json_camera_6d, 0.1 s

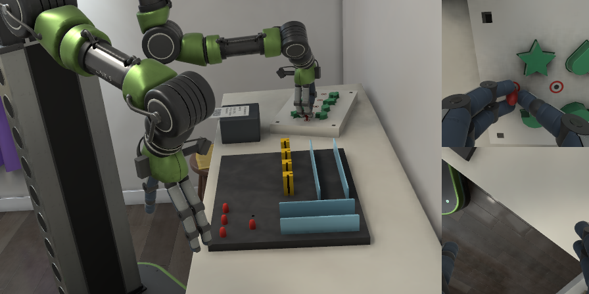R -77 123 894, 10 90 43, 63 27 -73, 126, tips 0 -75 146, 12 74 147, -12 74 147. L 250 -102 1569, 10 92 38, 50 -37 78, 1, tips 0 10 145, 12 -9 146, -12 -7 145. Base. Camera 656, -11 -90 -42
{"right": {"position": [-0.077, 0.123, 0.894], "rotation": [0.774, -0.341, 0.534, 0.625, 0.275, -0.730], "gripper": 0.126, "thumb": [0.000, -0.075, 0.146], "index": [0.012, 0.074, 0.147], "middle": [-0.012, 0.074, 0.147]}, "left": {"position": [0.250, -0.102, 1.569], "rotation": [-0.859, -0.109, 0.501, 0.502, -0.374, 0.779], "gripper": 0.001, "thumb": [0.000, 0.010, 0.145], "index": [0.012, -0.009, 0.146], "middle": [-0.012, -0.007, 0.145]}, "base": [0.000, 0.000, 0.000]}

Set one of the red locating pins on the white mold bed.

{"right": {"position": [-0.077, 0.123, 0.894], "rotation": [0.774, -0.341, 0.534, 0.625, 0.275, -0.730], "gripper": 0.126, "thumb": [0.000, -0.075, 0.146], "index": [0.012, 0.074, 0.147], "middle": [-0.012, 0.074, 0.147]}, "left": {"position": [0.248, -0.106, 1.566], "rotation": [-0.858, -0.109, 0.501, 0.503, -0.374, 0.779], "gripper": 0.000, "thumb": [0.000, 0.003, 0.142], "index": [0.012, -0.002, 0.143], "middle": [-0.012, -0.003, 0.144]}, "base": [0.000, 0.000, 0.000]}
